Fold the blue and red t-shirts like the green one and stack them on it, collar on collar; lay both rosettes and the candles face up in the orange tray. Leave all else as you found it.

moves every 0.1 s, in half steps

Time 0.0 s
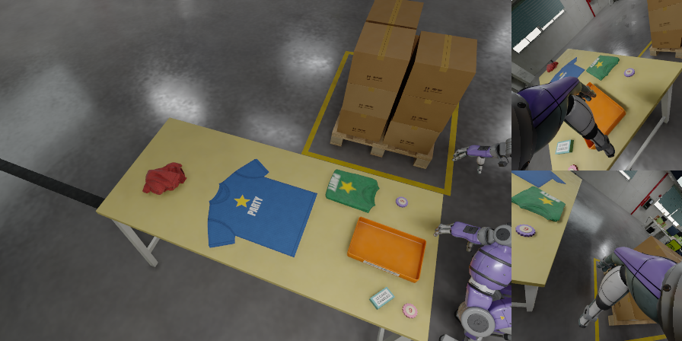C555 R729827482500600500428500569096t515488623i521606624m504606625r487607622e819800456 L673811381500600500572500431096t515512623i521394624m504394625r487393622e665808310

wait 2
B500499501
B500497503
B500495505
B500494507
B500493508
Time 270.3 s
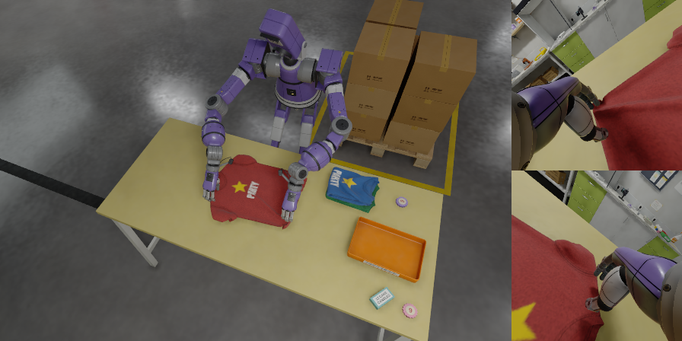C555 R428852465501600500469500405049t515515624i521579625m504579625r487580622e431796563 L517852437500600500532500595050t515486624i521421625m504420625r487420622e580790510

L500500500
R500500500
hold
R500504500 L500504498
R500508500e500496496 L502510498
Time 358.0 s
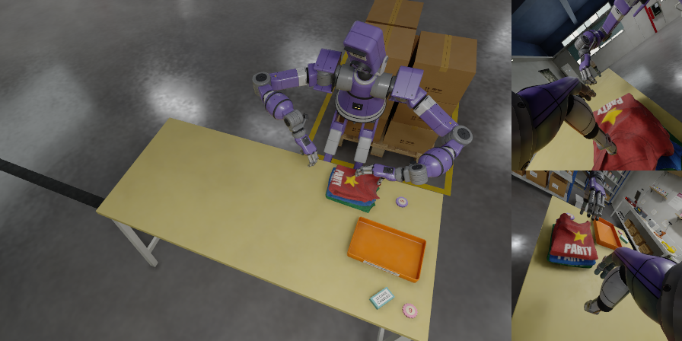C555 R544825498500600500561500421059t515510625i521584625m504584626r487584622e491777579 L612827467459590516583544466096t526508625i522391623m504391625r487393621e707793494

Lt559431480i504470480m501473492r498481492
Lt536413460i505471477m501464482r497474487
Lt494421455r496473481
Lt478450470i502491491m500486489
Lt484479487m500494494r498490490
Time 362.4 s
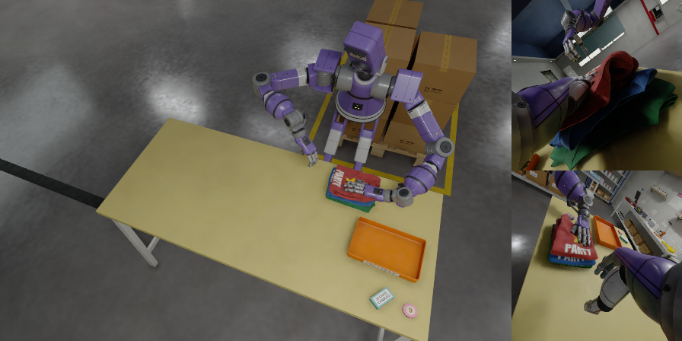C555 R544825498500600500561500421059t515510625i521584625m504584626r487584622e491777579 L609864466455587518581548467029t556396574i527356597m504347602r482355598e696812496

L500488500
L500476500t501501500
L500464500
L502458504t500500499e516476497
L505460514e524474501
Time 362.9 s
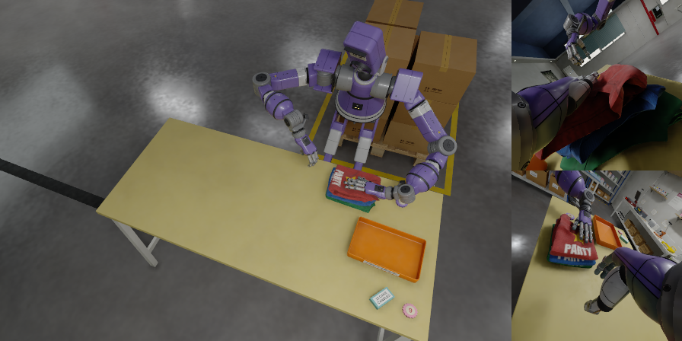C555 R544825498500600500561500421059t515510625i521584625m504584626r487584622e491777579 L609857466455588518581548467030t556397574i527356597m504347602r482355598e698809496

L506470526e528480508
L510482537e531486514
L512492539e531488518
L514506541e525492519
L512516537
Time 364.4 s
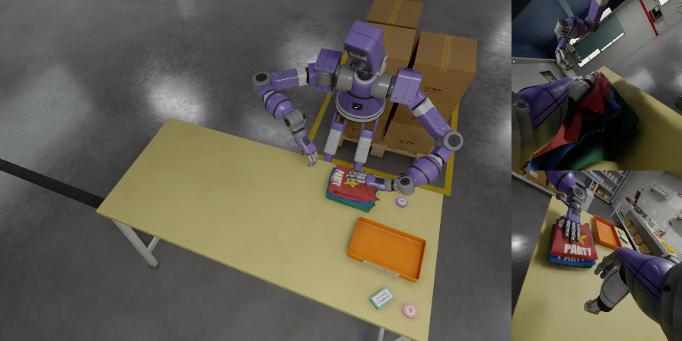C555 R544825498500600500561500421059t515510625i521584625m504584626r487584622e491776579 L613862479455587518581548467030t555396574i527356597m504347602r482355598e706808502

L500512500
L500508500
hold
L500502500t500500501
hold
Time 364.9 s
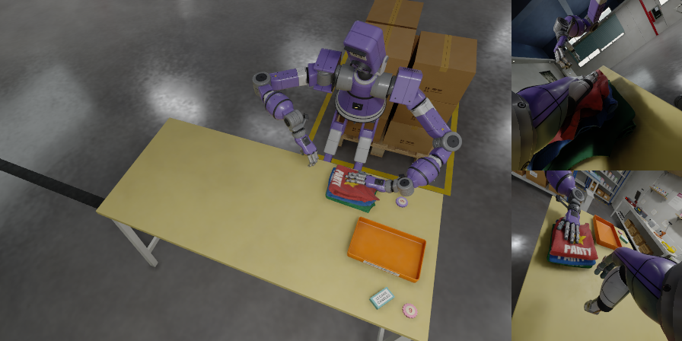C555 R544825498500600500561500421059t515510625i521584625m504584626r487584622e491776579 L612864479455587518581548467030t555396574i527356597m504347602r482355598e705809502

hold
hold
L500484500
L502464500
L504442496
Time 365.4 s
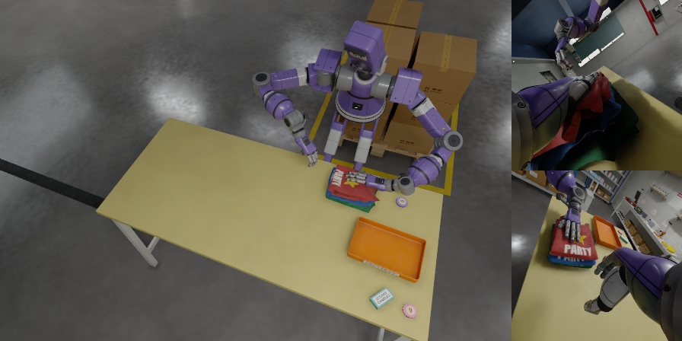C555 R544825498500600500561500421059t515510625i521584625m504584626r487584622e491776579 L613861479455588518581548467030t555396575i527356597m504347602r482355598e706807502

L508428494498496498500e526456496
L517422491498488496500e538442500
L527428488498482492500
L535442482497476488500
L537456480497472488500
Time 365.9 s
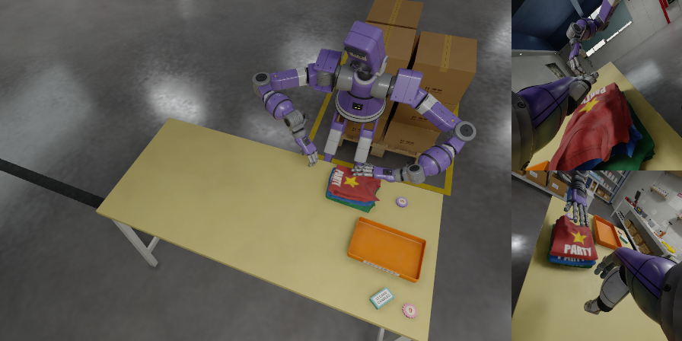C555 R544825498500600500561500421059t515510625i521584625m504584626r487584622e491777579 L618843475459591511588542477030t555396575i527356597m504347602r482355598e716793503

L539466480499472488500
L539474478499472486500
L539478478499472484500
L541482478499470486500
L539488480499470486500
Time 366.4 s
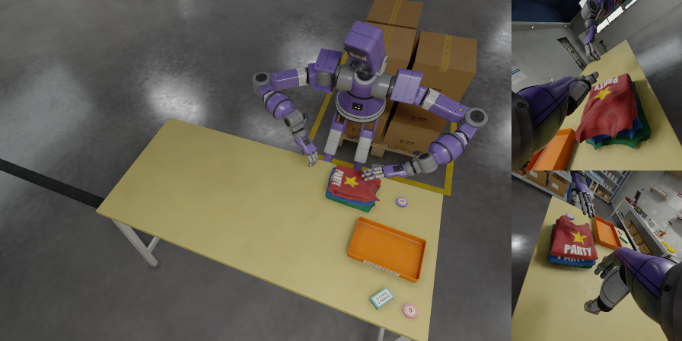C555 R544825498500600500561500421059t515510625i521584625m504584626r487584622e491777579 L629836469470595500595530500030t555396575i527356597m504347602r482355598e724779509

L541494478501470486500
L539496478503472486500
L539500478503472488500
L537502480503470488500
L537504480503470488500
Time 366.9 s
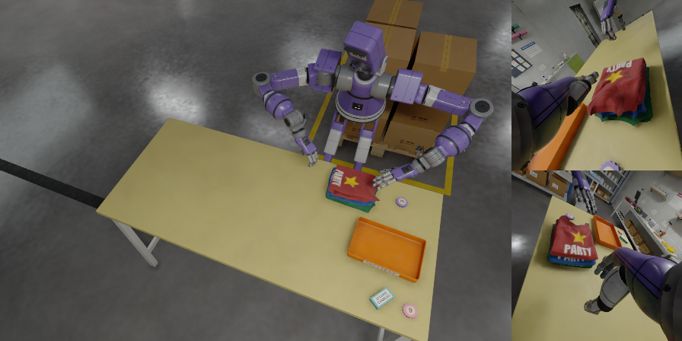C555 R544825498500600500561500421059t515510625i521584625m504584626r487584622e491777579 L640836464482598495595519527030t555396575i527356597m504347602r482355598e727771514

L537506478503470488500
L539508478505470488500
L537512480505470488500
L537516480505470488500
L537520480507470488500
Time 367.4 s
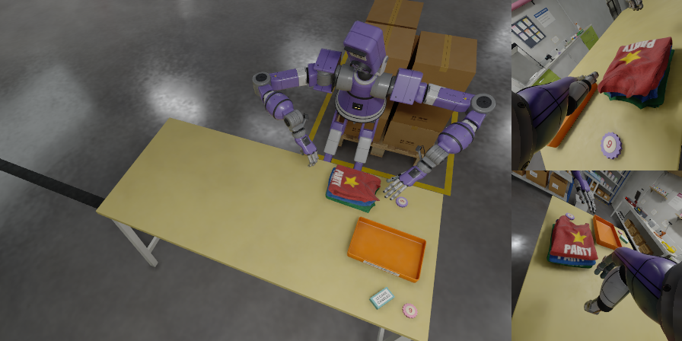C555 R544825498500600500561500421059t515510625i521584625m504584626r487584622e491777579 L650838458494600496585508552030t555396575i527356597m504347602r482355598e728767516

L537522480507470490500
L529520484504474492500
L523516489504482494500
L512508495502490498500
hold
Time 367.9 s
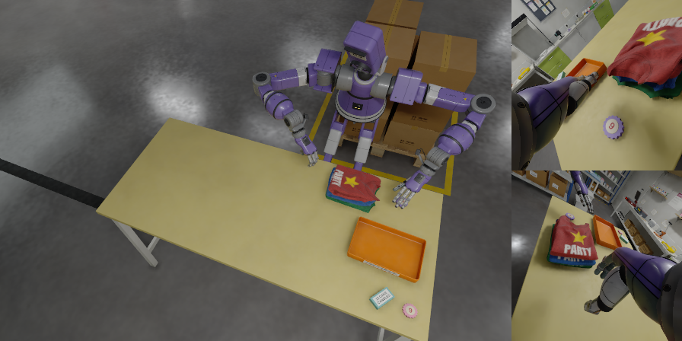C555 R544825498500600500561500421059t515510625i521584625m504584626r487584622e491777579 L657843455500600500573500568030t555396575i527356597m504347602r482355598e728768516

L500500500
hold
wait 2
Lt503502500i500502502
Lt519519511i498510510m500507506r501502502
Lt522548530i496523520m500517515r502510510
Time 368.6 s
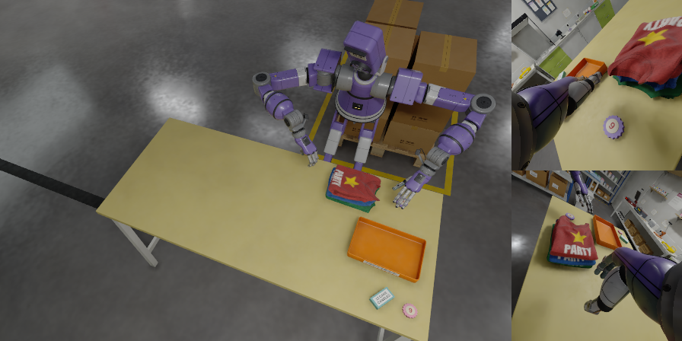C555 R544825498500600500561500421059t515510625i521584625m504584626r487584622e491777579 L657843455500600500573500568034t568406581i525363604m504351606r483357599e728768516

Lt499575544i495531523m500532520r503518515
Lt456589539i497522514m500533514r504528518
Lt445569520i498516508m500528508r503520512
Lr502516507
Lt483518497r501510504
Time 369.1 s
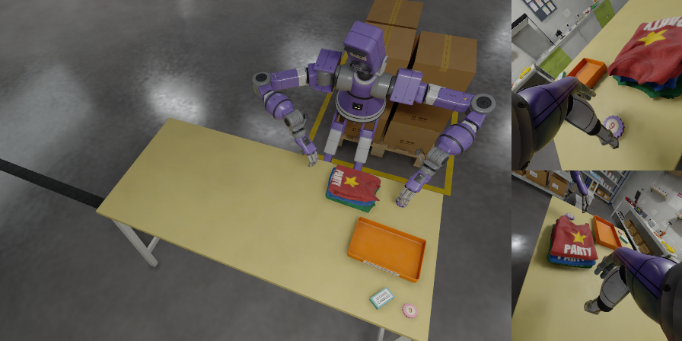C555 R544825498500600500561500421059t515510625i521584625m504584626r487584622e491777579 L657843455500600500573500568096t523507625i521393624m504392625r487388620e728768516

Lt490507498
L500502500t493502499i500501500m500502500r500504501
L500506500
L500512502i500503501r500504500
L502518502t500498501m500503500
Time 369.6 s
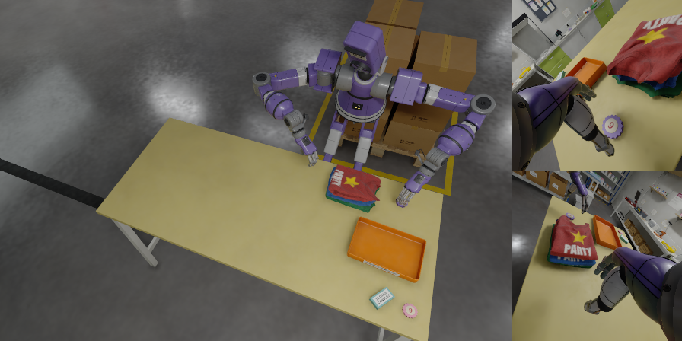C555 R544825498500600500561500421059t515510625i521584625m504584626r487584622e491777579 L657844455500600500573500568096t515511623i521396625m505395625r488396622e728768516

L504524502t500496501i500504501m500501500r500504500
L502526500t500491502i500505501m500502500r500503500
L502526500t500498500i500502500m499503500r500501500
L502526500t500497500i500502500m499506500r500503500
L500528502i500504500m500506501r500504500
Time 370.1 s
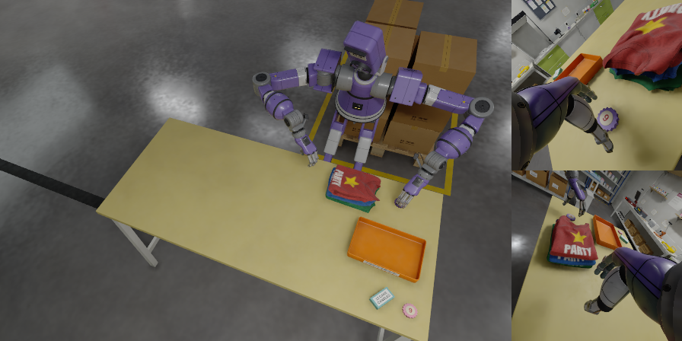C555 R544825498500600500561500421059t515510625i521584625m504584626r487584622e491777579 L658851455500600500573500568089t515506624i521402626m504401625r488400622e727771515

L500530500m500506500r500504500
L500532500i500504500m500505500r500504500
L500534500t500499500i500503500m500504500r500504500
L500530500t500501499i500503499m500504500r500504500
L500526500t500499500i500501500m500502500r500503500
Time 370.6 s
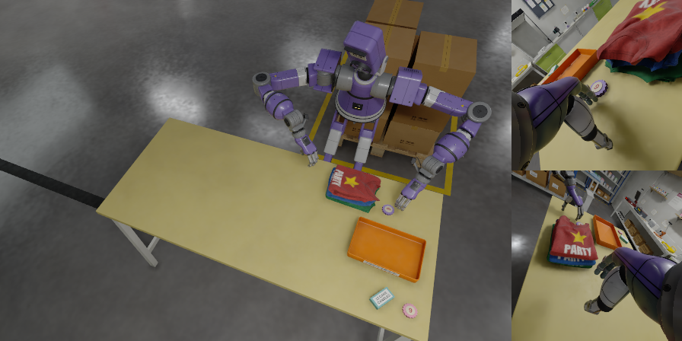C555 R544825498500600500561500421059t515510625i521584625m504584626r487584622e491777579 L658859455500600500573500568080t515504625i521408625m504408625r488407622e726775513

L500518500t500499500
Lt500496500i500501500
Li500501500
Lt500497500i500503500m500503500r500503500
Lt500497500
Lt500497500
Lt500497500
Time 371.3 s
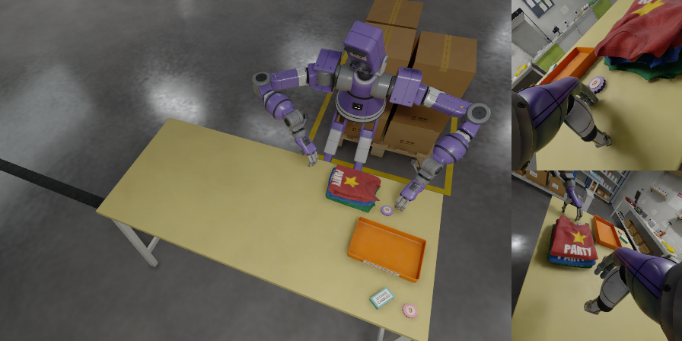C555 R544825498500600500561500421059t515510625i521584625m504584626r487584622e491777579 L658861455500600500573500568071t515497625i521411626m504411625r488411622e726777513

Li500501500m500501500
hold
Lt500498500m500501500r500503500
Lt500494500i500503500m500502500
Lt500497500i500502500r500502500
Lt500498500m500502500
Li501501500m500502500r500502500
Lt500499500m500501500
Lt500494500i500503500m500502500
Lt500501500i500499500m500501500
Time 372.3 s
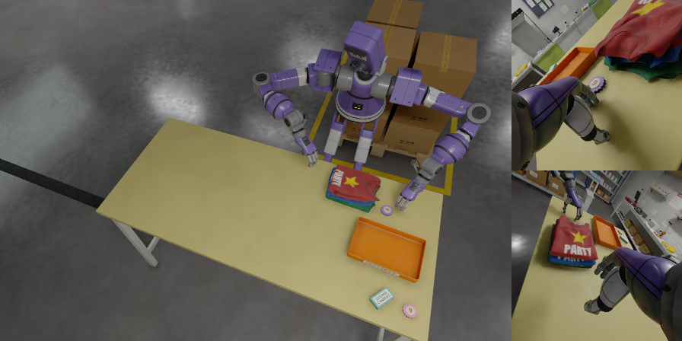C555 R544825498500600500561500421059t515510625i521584625m504584626r487584622e491777579 L658861455500600500573500568061t515490625i521415626m504415625r488415622e726777513

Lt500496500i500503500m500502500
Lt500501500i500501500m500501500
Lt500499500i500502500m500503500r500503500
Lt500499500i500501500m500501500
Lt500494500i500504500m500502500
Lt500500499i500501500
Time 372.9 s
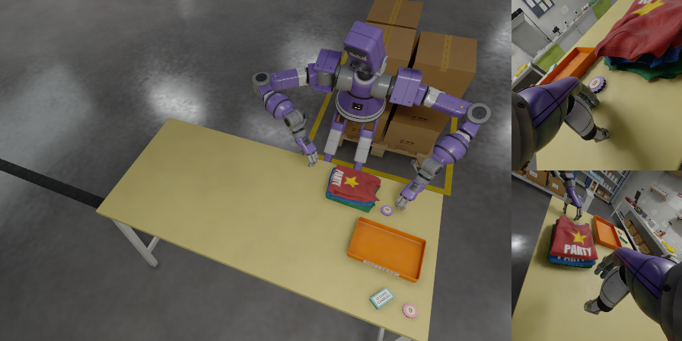C555 R544825498500600500561500421059t515510625i521584625m504584626r487584622e491777579 L658861455500600500573500568053t515486625i521419626m504418625r488418622e726777513

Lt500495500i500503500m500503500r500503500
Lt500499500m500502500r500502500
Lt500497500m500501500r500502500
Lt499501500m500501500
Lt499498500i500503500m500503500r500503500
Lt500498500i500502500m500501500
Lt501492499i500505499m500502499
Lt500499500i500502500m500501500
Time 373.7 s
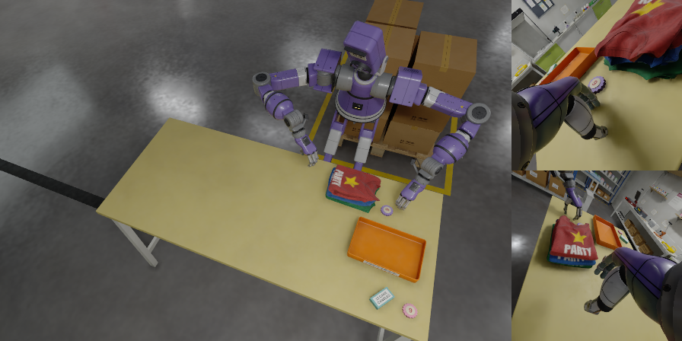C555 R544825498500600500561500421059t515510625i521584625m504584626r487584622e491777579 L658861455500600500573500568043t515481624i521424625m504422625r488422622e726777513

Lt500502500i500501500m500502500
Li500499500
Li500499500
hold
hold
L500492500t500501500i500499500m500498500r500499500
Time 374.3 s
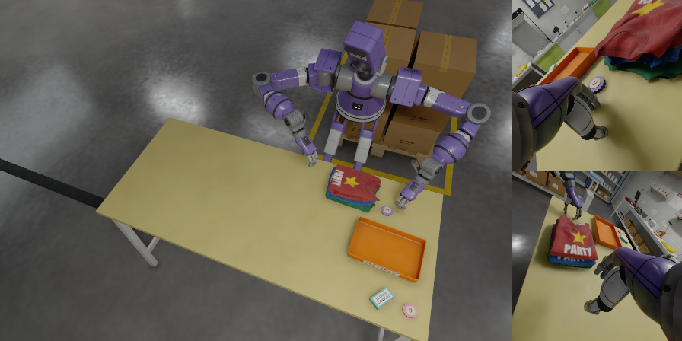C555 R544825498500600500561500421059t515510625i521584625m504584626r487584622e491777579 L658861455500600500573500568044t515483624i521424625m504424625r488423622e726777513

L500484500t500503500i500497500m500497500r500498500
L500474500t500504500i500496500m500496500r500497500
L500472500t500502500m500498500
L498472498500498500500t500504500i500496500m500496500r500496500
L496476496500496500500t500502500i500498500m500498500r500497500
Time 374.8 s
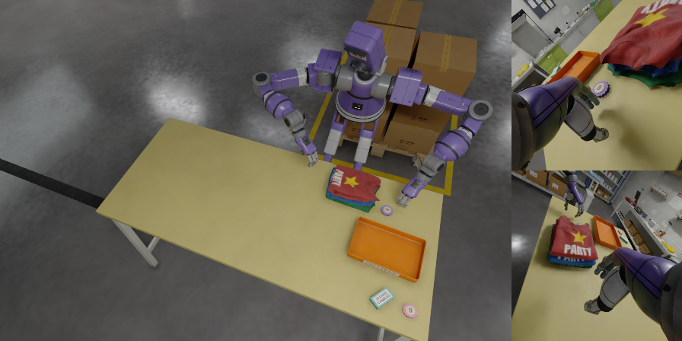C555 R544825498500600500561500421059t515510625i521584625m504584626r487584622e491777579 L657854455500600500572500569054t515487624i521419625m504419625r488418622e727773514

L494482496500496500500t500505500i500495500m500495500r500495500
L490486493500496500500t500502500i500498500m500498500r500498500
L483488489500494500500t500506500i500495500m500495500r500495500
L479488487500492500500t500502500i500498500m500498500r500498500
L475490485500492500500t500506500i500494500m500494500r500494500
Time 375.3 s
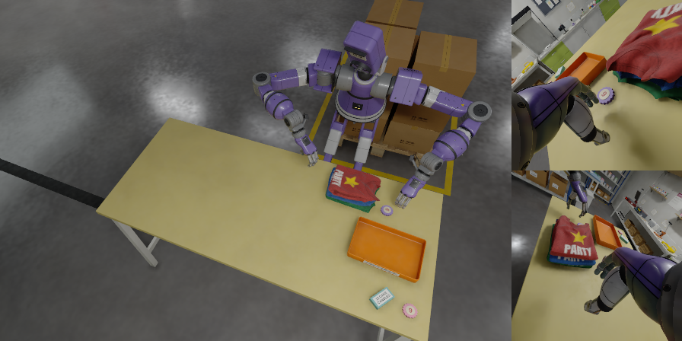C555 R544825498500600500561500421059t515510625i521584625m504584626r487584622e491777579 L654850452500600500569500573064t515493624i521414625m504414625r488413622e726775513

L471492484500492500500t500502500i500498500m500498500r500498500
L469494482500490500500t500506500i500494500m500494500r500494500
L467498482500490500500t500503500i500498500m500498500r500498500
L465502480500490500500t500506500i500494500m500494500r500494500e479528475
L463504480500490500500t500503500i500498500m500497500r500497500e476530473
